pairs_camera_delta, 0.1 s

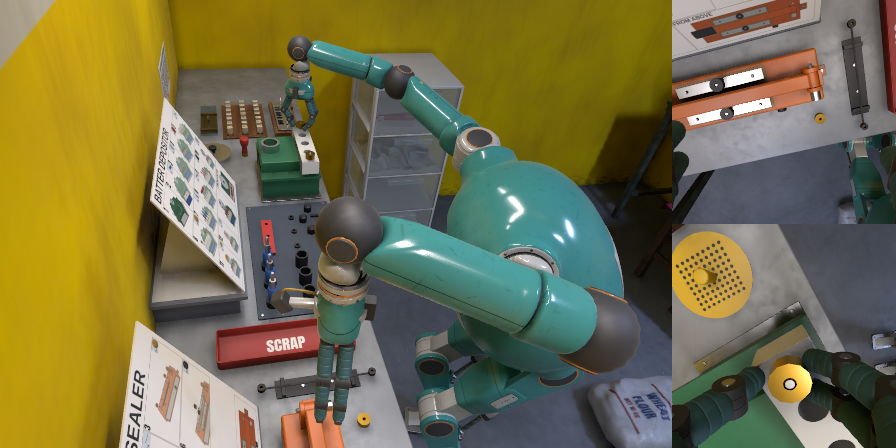R -115 -316 1521, -5 77 64, 96 21 -18, 25, tips 0 -22 145, 12 20 147, -12 21 147. L -2 188 659, -7 77 63, 8 -63 78, 126, tips 0 75 145, 12 -74 147, -12 -74 147. Base. Camera 862, 7 -77 -63

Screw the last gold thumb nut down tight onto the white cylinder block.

R: rotation rx=-0.1 ry=+1.4 rz=+1.2 grip=-3 thumb thumb_x=+0 thumb_y=+4 thumb_z=+1 index index_x=+0 index_y=+1 index_z=+0 middle middle_x=+0 middle_y=+1 middle_z=+0 | L: position x=+0 y=+0 z=+0
